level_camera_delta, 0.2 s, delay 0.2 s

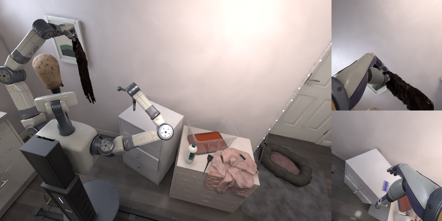R -133 800 976, 0 100 0, 23 0 97, 96, tips 15 -12 123, 21 106 124, 4 106 125, -13 107 122, -28 104 102. L -520 409 1097, 14 82 56, -19 57 -80, 0, tips 11 -37 125, 17 -52 126, 7 -45 63, -10 -43 56, -22 -42 51. Base. Camera 1257, 6 65 76, 100 -9 0

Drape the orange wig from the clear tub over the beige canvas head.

R501500500500500500500 L502499499500500500501t507469486i506530484m500500501r500500500l501500500 B500552499
